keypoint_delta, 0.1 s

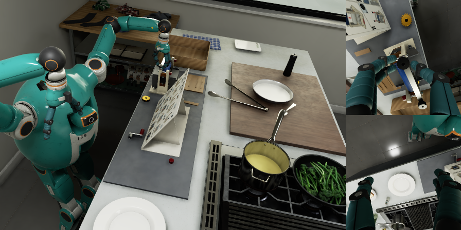R -296 673 761, 0 100 0, 43 0 90, 126, tips 0 -75 146, 12 74 147, -12 74 147. L 20 865 1554, -1 100 1, -82 -1 57, 30, tips 0 24 146, 12 -23 147, -12 -23 146. Base. Camera 1078, 6 62 78, 99 -10 0

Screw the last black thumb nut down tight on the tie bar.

R500500500 L500501500505500497495500503t500495500i500505500m500503501 B500500500
